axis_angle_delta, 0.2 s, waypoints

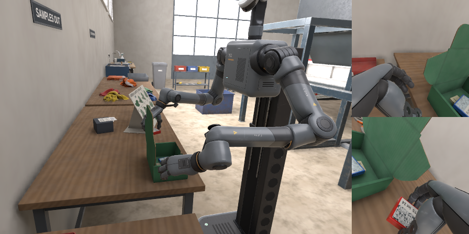R 496 -199 113, 1 -1 -100, 91 42 0, 50, tips 16 12 124, 26 78 125, 6 78 125, -15 79 121. L 487 277 138, -5 -70 -71, -100 9 -2, 45, tips 17 -18 123, 26 -79 124, 6 -80 125, -15 -79 121. Base. Camera 671 975 563, -24 -92 -30, -97 24 4

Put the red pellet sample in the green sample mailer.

right position: -3.8 2.6 0.1; rotation: 0.01 0.22 -0.97 2.1; gripper: 3.5; thumb: 0.2 1.7 -0.2; index: 0.0 -1.0 -0.2; middle: 0.0 -0.6 -0.1; ring: 0.0 -0.2 0.0
left position: 1.6 -0.1 0.5; rotation: -0.98 0.06 0.21 9.3; gripper: 4.6; thumb: 0.0 0.2 0.0; index: 0.0 0.0 0.1; middle: 0.0 0.1 0.0; ring: 0.0 0.0 0.0
base: 0.0 0.0 0.0
